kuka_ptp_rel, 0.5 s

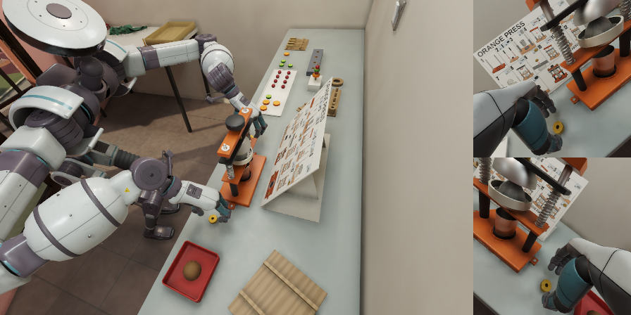R joints 123 90 -88 136 56 -69 62, 584 -396 50, 0 0 -100, 98 -17 0, 50, tips 21 23 153, 34 93 155, 9 94 154. L joints 116 38 -79 118 54 -75 55, 707 -13 48, 0 0 -100, -90 43 0, 50, tips 21 -23 153, 33 -94 155, 9 -93 154. Torso joints 277. Base. Camera 755 -737 697, -11 66 -74, 99 4 -11

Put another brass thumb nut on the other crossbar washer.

R: PTP_REL {A1 -2.83, A2 -0.05, A3 -1.42, A4 -0.05, A5 -3.76, A6 2.41, A7 1.85}
R: GRIP(50.0)
L: PTP_REL {A1 -2.26, A2 0.04, A3 -0.83, A4 -0.11, A5 -2.68, A6 1.19, A7 0.33}
